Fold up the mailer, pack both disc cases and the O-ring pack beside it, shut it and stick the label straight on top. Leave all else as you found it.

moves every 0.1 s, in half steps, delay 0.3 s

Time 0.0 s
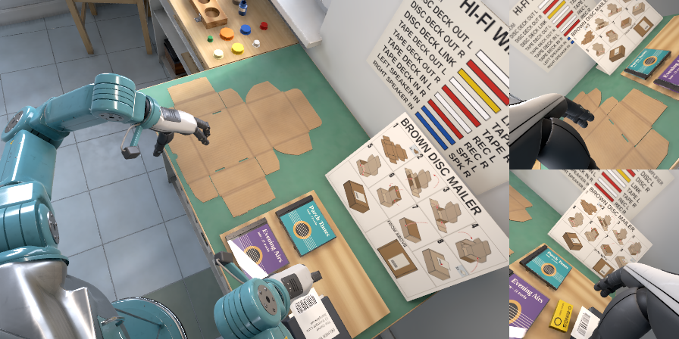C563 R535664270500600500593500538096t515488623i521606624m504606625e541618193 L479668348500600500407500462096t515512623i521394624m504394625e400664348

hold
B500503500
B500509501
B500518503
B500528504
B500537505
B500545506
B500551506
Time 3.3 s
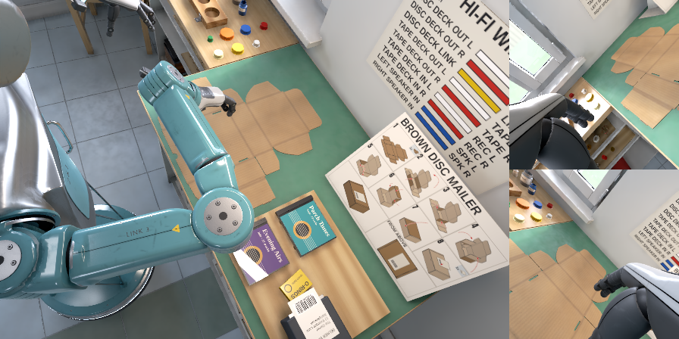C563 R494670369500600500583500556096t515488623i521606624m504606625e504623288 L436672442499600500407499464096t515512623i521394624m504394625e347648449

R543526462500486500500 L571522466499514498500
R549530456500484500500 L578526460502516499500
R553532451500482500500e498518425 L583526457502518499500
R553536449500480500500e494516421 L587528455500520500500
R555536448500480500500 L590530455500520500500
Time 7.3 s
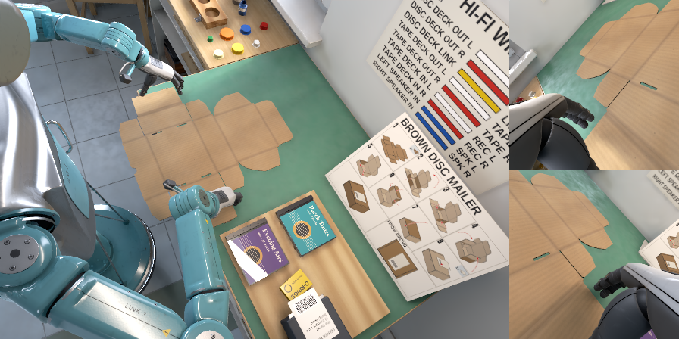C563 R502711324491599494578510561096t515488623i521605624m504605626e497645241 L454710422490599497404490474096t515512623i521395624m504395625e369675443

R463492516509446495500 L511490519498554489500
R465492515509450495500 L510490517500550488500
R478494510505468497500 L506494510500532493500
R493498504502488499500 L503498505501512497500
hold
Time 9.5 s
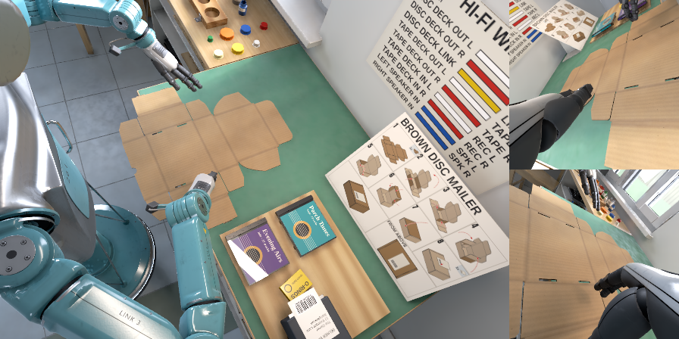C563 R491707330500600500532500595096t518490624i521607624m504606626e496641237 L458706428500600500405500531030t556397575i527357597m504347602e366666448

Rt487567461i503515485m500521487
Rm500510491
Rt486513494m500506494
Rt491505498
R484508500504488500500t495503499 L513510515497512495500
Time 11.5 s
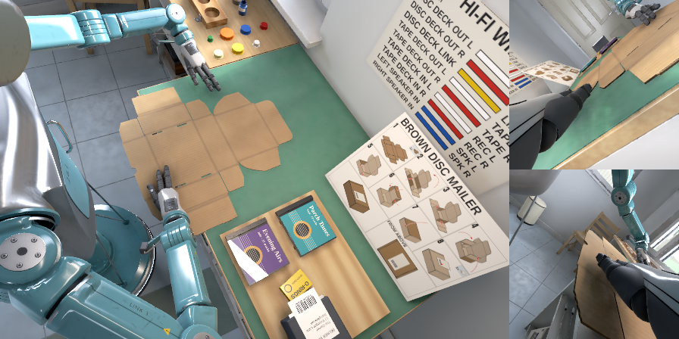C563 R467730332493596526476473593031t556603574i527644596m504655600e494653238 L482727448521595476438532572030t555396574i527357597m504347602e407671437

hold
Rm501498503
hold
hold
Rm501495506 L518500483500502500500
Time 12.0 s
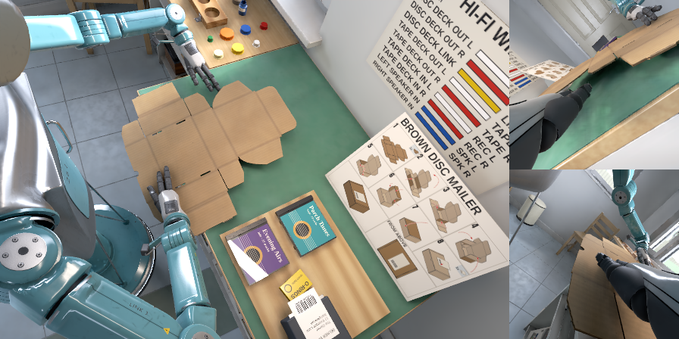C563 R468731332493596527475473593031t556604574i527644597m504656598e493654238 L482727448521595476438531572030t555396574i527357597m504347602e407671437

Rm500494507 L536500463500504500500
Rm500494508 L546498455500506500500
R500502500m500494508 L543498459
R500498500m500493508 L528496472500502500500
R502492499m500494507 L509496488
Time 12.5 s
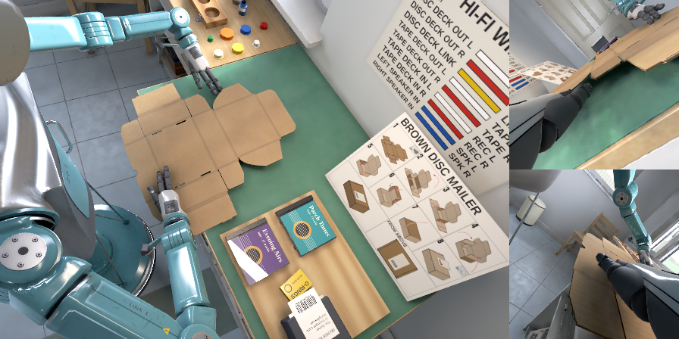C563 R468731332493596527475472593031t556604574i527644597m505656599e493654238 L488727442520595476440531573029t555396574i527357597m504347602e412671434

R502484499 L502494499
R503478501497504499500m500496504 L500494500
R512470509497508499500m500496504
R524466521498514501500m500501498
R538482534500516500500m500504495e508502514 Lm501500500
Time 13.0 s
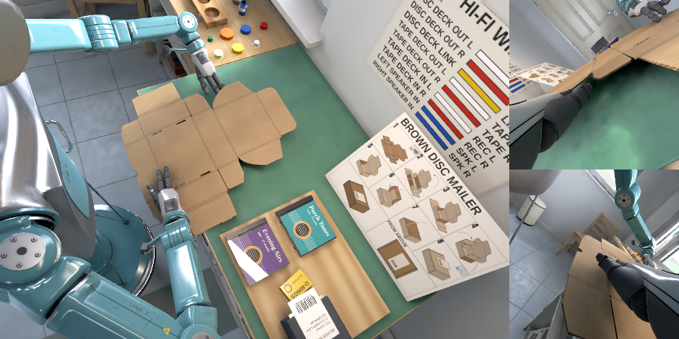C563 R468728333494596526476474594028t556604574i527644597m505650606e494653238 L491725438520595476440531574029t555396574i527357597m504347602e414670433

R544504537500516500500
R533522525500512500500
R512534509
R503540501
R502542499m499499502 L499496498i500500501m500499499
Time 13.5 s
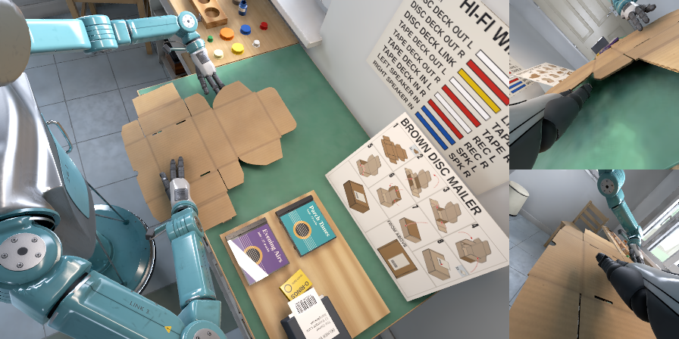C563 R476725339496597525488474596029t556604574i527644597m505653603e495653240 L491725438520595476440531574029t555396574i527357597m505347602e413671433

R500532500m499498503 L491476489492504493500
L481450479487506489500i500499499
L467428479494508494500i501500500e436510532
Rm498494509 L456418484505510504500i501500500e433492541
Ri499495506m498491512 L448418482511514507500i502499498
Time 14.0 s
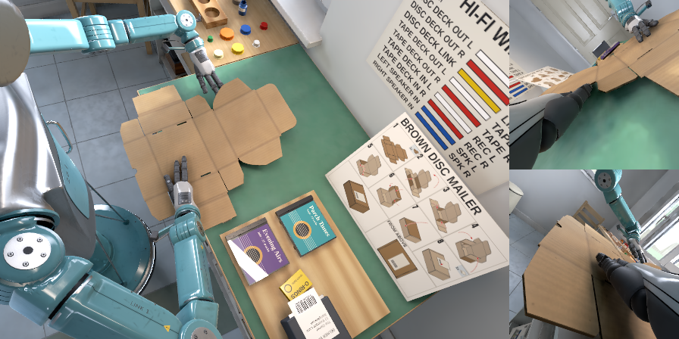C563 R477732340496595530488470595035t556604574i527648592m505661592e493660241 L489720436523593471443537574029t555396574i525358599m505346602e408673435

Ri499495507m497490514 L440424477512516509500i503497495
Ri499494507m496487517 L429438469508516507500i504495494
Ri499493508m494485520 L422456464505516504500i504496495
Ri498494507m494484521 L414476459503516501500i505497496
Ri498493508m493482521 L413492458503514501500i505496495
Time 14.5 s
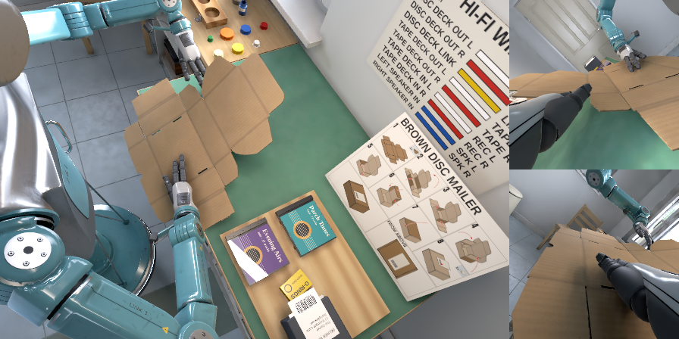C563 R476731340496595532487467594036t556604574i528647593m509663587e492660240 L476702431515596477448527581028t555396574i524360600m505346601e395670443

Ri497493508m492481522 L412512456505510504500i506496496
Ri497493508m492480522 L416528458507506505500e414482510
Ri497493508m492481520 L420542461509502504500i505498498
Ri497492508m494482517 L434544466506502503500
Rm494481517 L487510494500502500500
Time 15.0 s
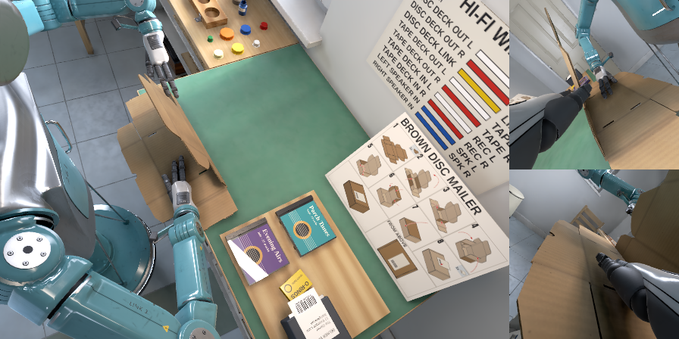C563 R476731341496595532487468594031t556604574i528645595m505655599e493660241 L451700420510598482455521587031t555396574i528355595m505346601e369668447

Rm495481517 L542472522495502499500i501501501
Rm495481517 L576458535492502498500i500502502
Ri498493507 L585466539494500497500i499502502
L586480541494498497500i498501501
Rm496482517 L588496541494494497500i498501501
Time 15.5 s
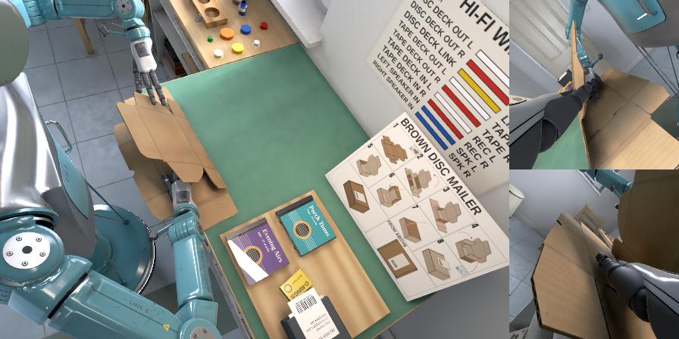C563 R476731341496595532486468594029t556604574i526643597m504653602e493660241 L451700419510598481456521587031t555396574i530354594m505346601e370668447

L587512540496492498500i498501501
L583526540502490499500i499501501
L565544545503490501500i499501501
Rm496481517 L546558552503490501500
Rm496480517 L515568558504492500500
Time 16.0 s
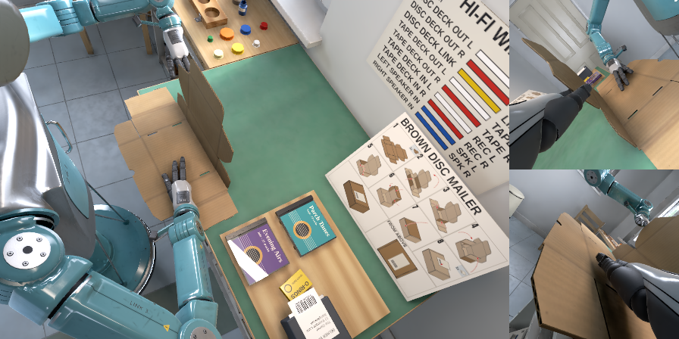C563 R476731341496595532486468594029t556604574i526643597m504654602e493660241 L471699429512596476453527584030t555396574i527356596m505346601e388670445

Ri499494507 L492566558
Rm496481516 L487544537
Ri499495506m497483515 L495518515503498501500
Ri499495505
hold
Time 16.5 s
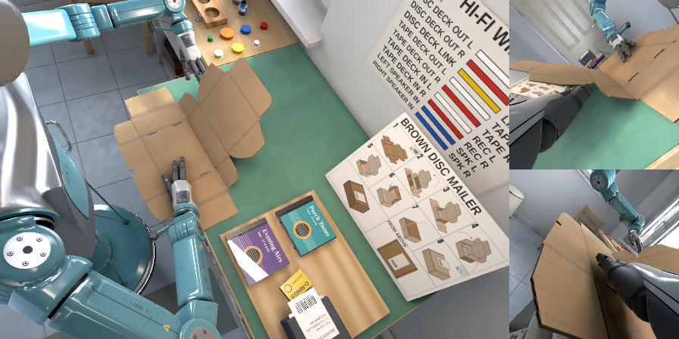C563 R476730341496595532486468594029t556604574i527642598m504653603e493660241 L477714443514597479448525582030t555396574i527357596m505346601e400670441

Ri498495505m496483515
hold
Ri498496505m496483514
Ri498496504 L503502501
hold
Ri498494506
Ri498495505m497482516 L503500501
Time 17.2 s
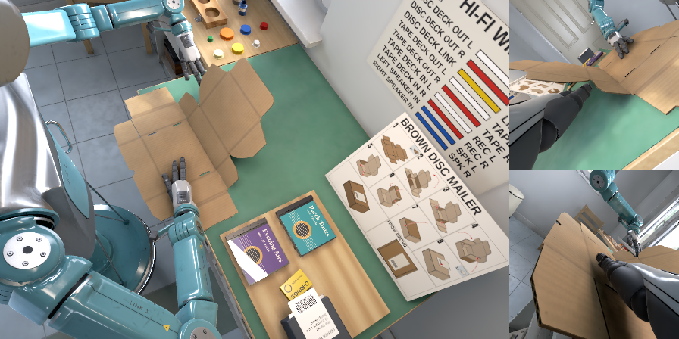C563 R476731341496595532487468594030t556604574i527643597m504654602e493660241 L477715443513597480448524582030t555396574i527357596m505346601e400670441

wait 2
Ri498496504
hold
Le507508492
R507522492m496481517 L496510498500498500500
L481534483501494502500
L463554473504490502500
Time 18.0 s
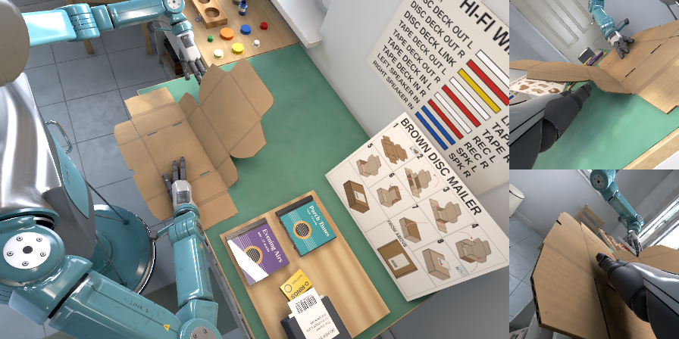C563 R476731341496595532487468594030t556604574i527643597m504654601e493659241 L477714443513597480448524582030t555396574i527357596m505346601e400671440

L454560469504488502500
L446546471504488502500
Ri498496505 L438514476e417520499
L432484479500496500500
L435470471498496501500i500501501
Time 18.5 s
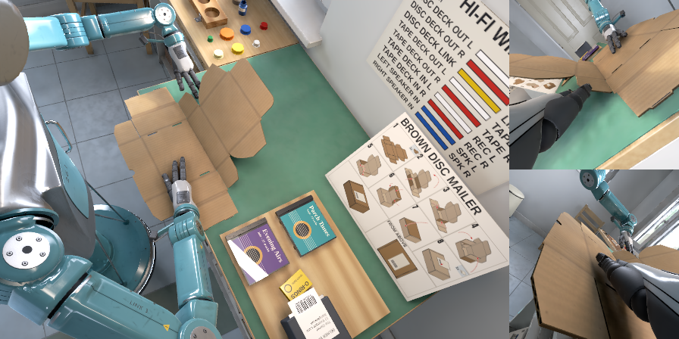C563 R476731341496595532487468594030t556604574i527643597m504654601e493659241 L469725438513598483441521578030t555396574i527357596m505346601e385679439

L444468454498494501500i501501501
Rm497480518 L460470438498492501500i501501501
Ri498496504 L474474427500490500500i501500501
L489482421500484500500
L503490420499476498500i501498499
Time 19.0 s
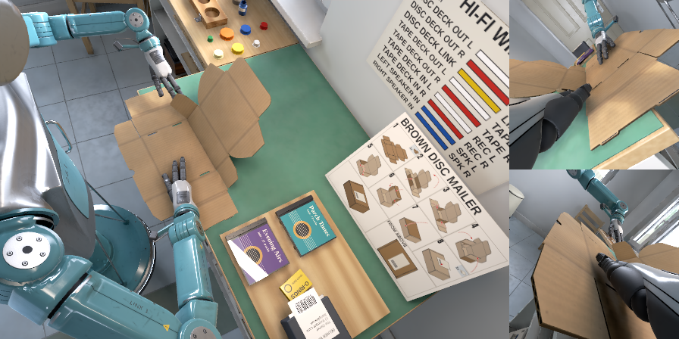C563 R476731341496595532487468594030t556604574i527643597m504654601e493659241 L452720429514598485436520574029t555396574i526358598m505346601e363678440

L512500424497470499500m501500500
L509504447497476499500
L484504505498500501500
L458504556500522500500
L438504577499526498500
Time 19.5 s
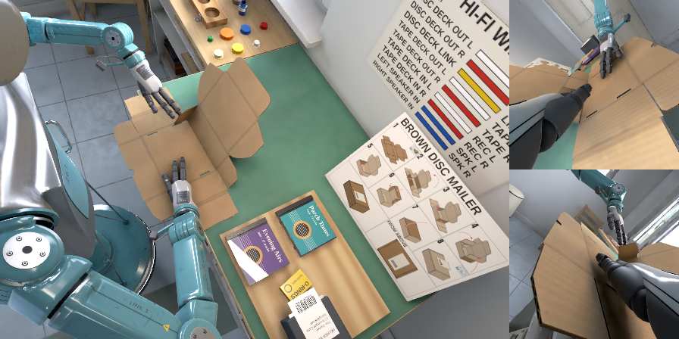C563 R476731341496595532487468594030t556604574i527643597m504654602e493660241 L451717410516598488424520562030t555396574i527356597m504347602e356679438

L425504573496522498500
L415504565496518498500
L410508547495514496500e438464489
Rm496479517 L410514512493506495500e426496460
R507518492 L408518481489500493500e419516436
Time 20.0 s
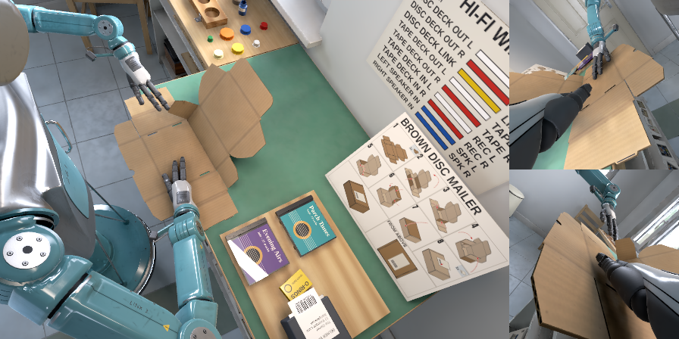C563 R476731341496595532487468594030t556604574i527643597m504654602e493660241 L437718422516597484433523571030t555396574i527356597m505347602e344667441

R506496494486500499500 L407520459487496489500e414518418
R504474500486494499500 L407522447487494489500
R508470514488482503500i500499501m498481515 L418524434487492489500
R517478525492472502500i501503497m500485511 L436528424486492487500
R532490532493466500500i502503496m501491506 L464532413486492487500
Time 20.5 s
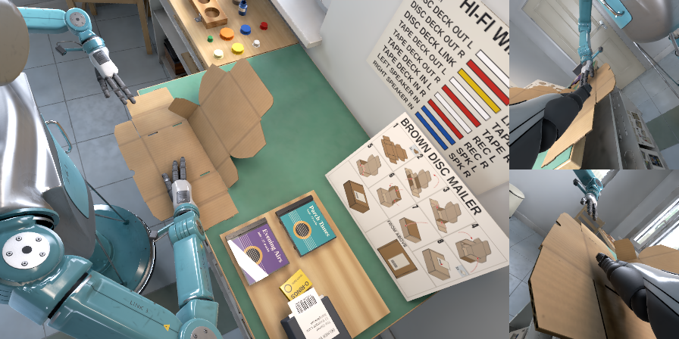C563 R476729341497595531486469594027t556604574i526641599m503651605e494658241 L415721422523594476437534570030t555396574i527356597m505347602e328668428

R545496534494464497500i501503497m501497503e536380655 L488534403487492489500
R550500536495462496500m502501500e513426626 L501536398488490491500
R541504532496462500500m502504498e501474594 L505536396489490488500
R527518523496470500500m502506496e498506565 L509536400489492488500
R519532517496480500500m501507495e497528543 L517538409490494490500
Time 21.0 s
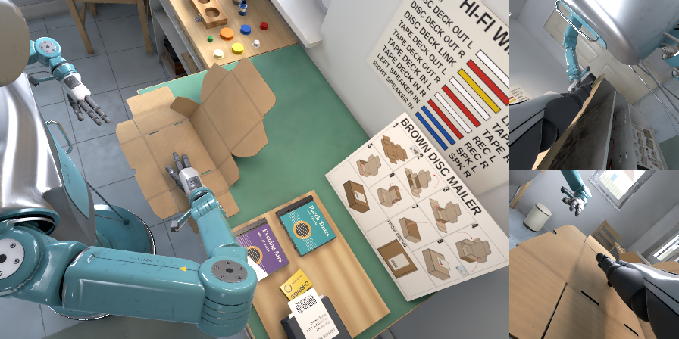C563 R483724349489596526459472587020t556604574i527643597m502634618e506630273 L402729397537587466437550559030t555396574i527356597m505347602e313674399

R508546509m501506495e499544522 L531542425491494492500
R502552503m500503498e498548508 L543544438493494492500
R499542498m500501499e498534504 L555540455494496494500
Ri500499500m500497504 L560530468495498496500
Ri500498503m500494507 L565516485496498498500
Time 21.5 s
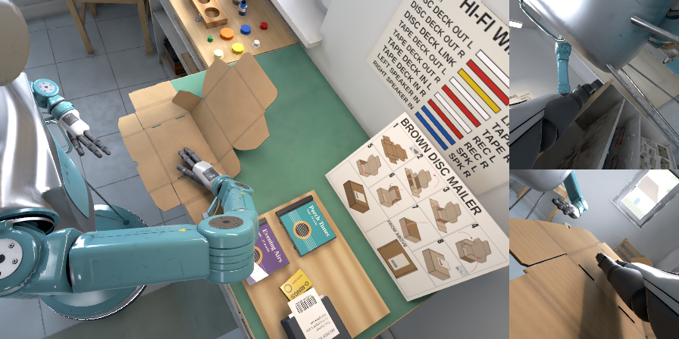C563 R488730353483596523443472577030t556604574i527644597m505653602e505637281 L408739373548579462438561550030t555396574i527356597m505347602e317683382

Ri500496505m500492509 L564498498
Ri500494507m500491511 L540466505502502503500
R498512501492500493500i500495507m499493509 L515438510506504506500
Ri500494507m499489513 L510428517507506508500
R499514498i500494508m499491511 L523432524506510506500
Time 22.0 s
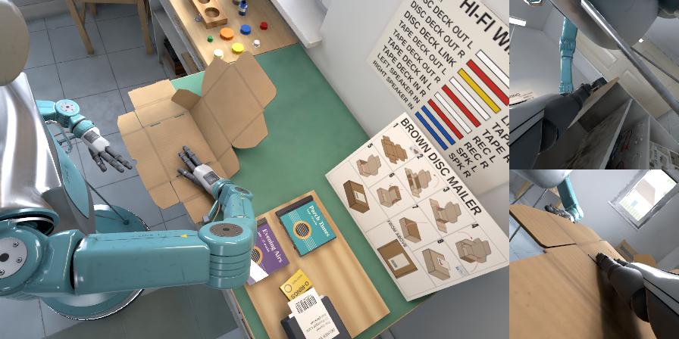C563 R488732353482595524444470577034t556604574i527648591m505659595e505639281 L424743368551577461439564547030t555396574i527356597m505347602e326691382

Ri500491510m499490512 L539440531505510504500m498496496
Rm500489512 L550452536506508506500
Ri501491510m500489513 L559466542508506509500m495495495
Ri501491509m500488513 L562480547511504515500m495496495
Ri501491510m500487514 L560496548516500521500m494498497
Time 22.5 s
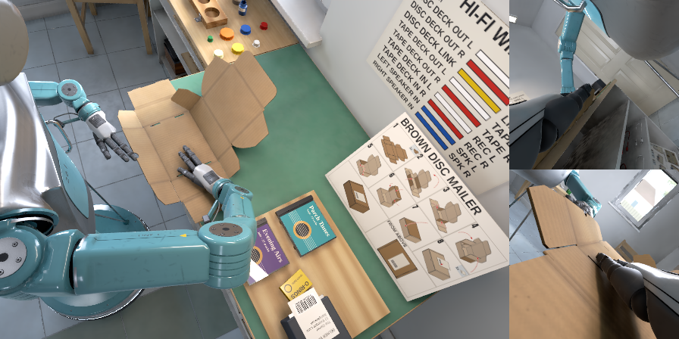C563 R488732354482595525443470577033t556604574i526647593m504658596e505639281 L428728372543582462439558555027t555396574i527356597m508351607e327690394

Ri501490510 L548506544519498521500m493498497
Rm500486515 L506496515507496508500m493499498
Ri501490510m500485515 L461478488492498493500m492501500
L439460494488500491500m492501500
Ri501490510m500485515 L440452520493502495500
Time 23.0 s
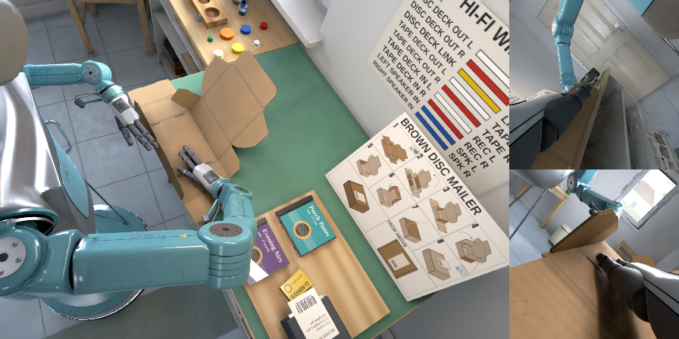C563 R488731354482595525444469577032t556604574i526645595m504656599e505639281 L441723383531591471436542564032t555396574i527356597m508343597e343695410

Ri501490510m500484515 L455452554498504501500m498502503
Rm500484515 L468452576503506505500m504502504
Ri501490511 L475450588506508506500m505502504
Ri501489511m500484515 L479454584505506504500
Ri501490510m500484515 L486472552502504503500
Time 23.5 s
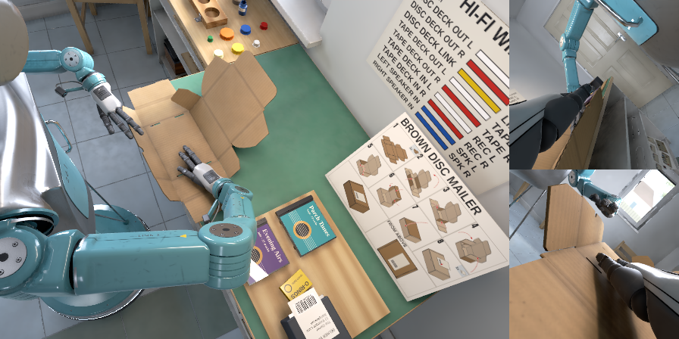C563 R488731354482595526444469576030t556604574i527644596m504655600e505639280 L429713387534588466438548562031t555396574i527356597m499344598e330685412

Rm500484515 L497492518
Rm500484515
hold
Rm500483516
Lt503502501i500502501
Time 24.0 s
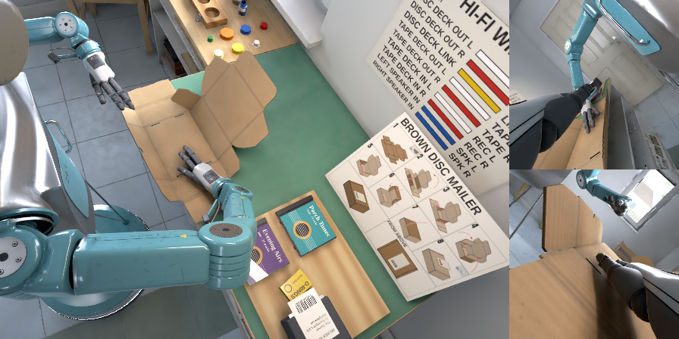C563 R488731354481595526444468576030t556604574i526643597m504654601e505639280 L424704403530590467440544567030t555396574i527356597m504346602e329678421

Ri502491509 Lt519519511i498510510m500507506
Lt522547530i496519517m500519515
Lt501575544i495527521m500532519
L501500502t458591541i496526517m500534515
Lt445573524m500528509
Rm500482517 Lt458544506i499511505
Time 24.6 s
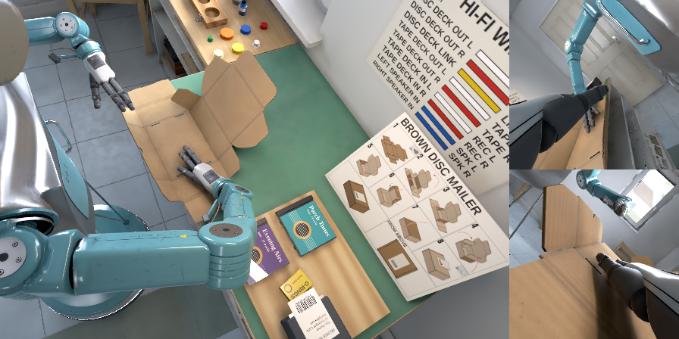C563 R488731354481595526444468576030t556604574i527643597m504654601e505639280 L424704403530590467440544567052t577436601i523374614m504365616e329678421

Lt477521497
Lt488509497
L502502499m500501500
R500524493
Rm500482516e493494520 L501502502e500498493
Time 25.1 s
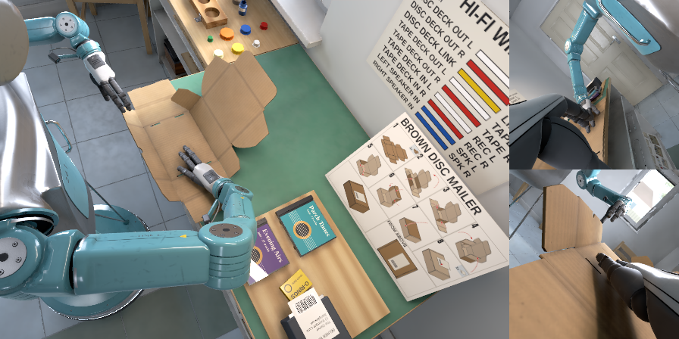C563 R488731354481595526444468576030t556604574i527643597m504654601e505639280 L424704403530590467440544567096t521510624i521394624m504393625e329678421

R500526493e488494523 L501502502e501492490
Re485494527 Le502484492
Rm500482516e484494525 Le500482493
Ri501492508e481494527 Le502478492
Re479494528 Le503476489
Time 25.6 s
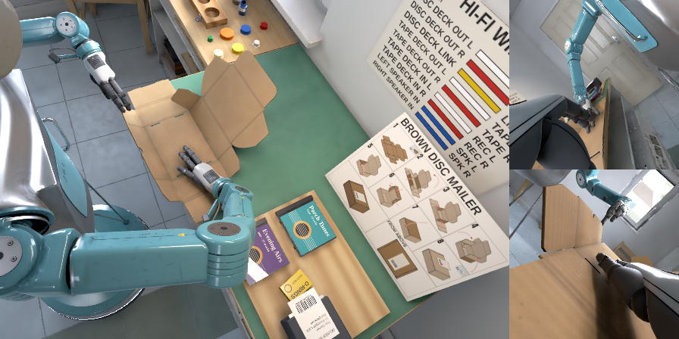C563 R488731354481595526444468576029t556604574i527643597m505654602e503639281 L424704403530590467440544567096t515513623i521394624m504393625e329676420

R500526493e475496528 Le503474489
Re472496528 Le504474486
Re470496529 Le505474488
R500526493m499481516e470498529 Le505474488
Re469500527 Le505476488
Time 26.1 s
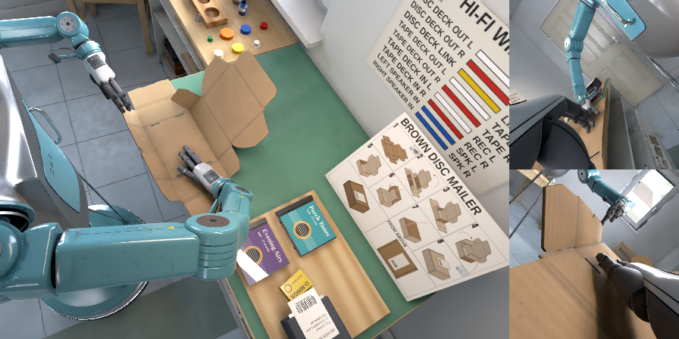C563 R488731354481595526444468576029t556604574i527643597m505654602e499638284 L424704403530590467440544566096t515513623i521394624m504393625e330671418

Ri500493507e468500528 Le505476488
Re468500525 Le506478490
R500524493m499481517e472502523 Le504480491
Re474502519 Le503484494
L503498501
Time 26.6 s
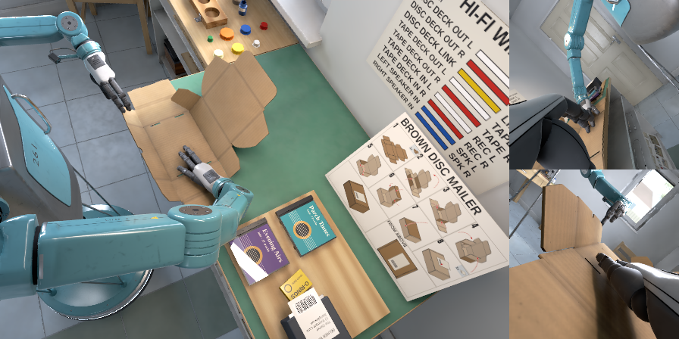C563 R488731354481595526444468576029t556604574i527643598m505653602e490638289 L424704403530590467440544567096t515513623i521394624m504393625e332663414

R503522494m500482516e486500515 Le501492497
Ri501494506
hold
R500524493
hold
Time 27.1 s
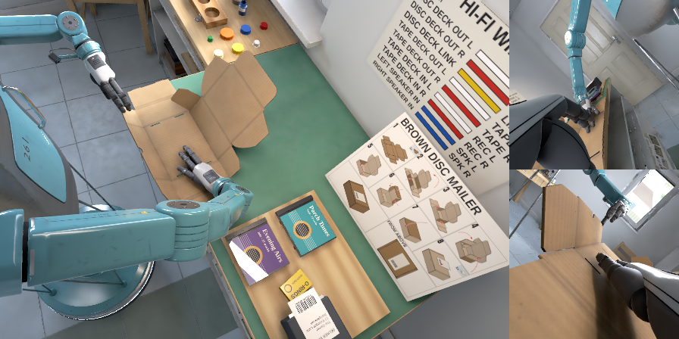C563 R488731354481595526444468576029t556604574i527643598m505653602e486639290 L424704403530590467440544567096t515513623i521394624m504393625e333661413

hold
Ri500495506 L500500500
L500500500501498502500
L493502504504480511500
Ri500495505m499482517 L483502510508460523500
L479502512510450529500
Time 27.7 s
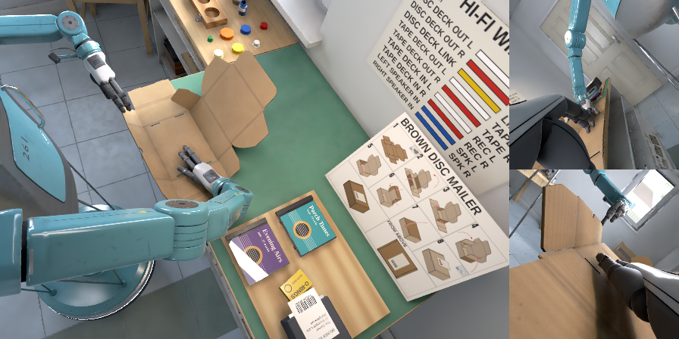C563 R488731354481595526444468576029t556604574i527643597m505653602e486639291 L424704403530590467440544567096t515513623i521394624m504393625e333660413

L479502512510450529500e456480479
Rm500483516 L479504512510450529500e464490470
L479504512510448529500e475502461
Rm500483516 L482504513511448531500e488516451
L481506515511448531500e500526444
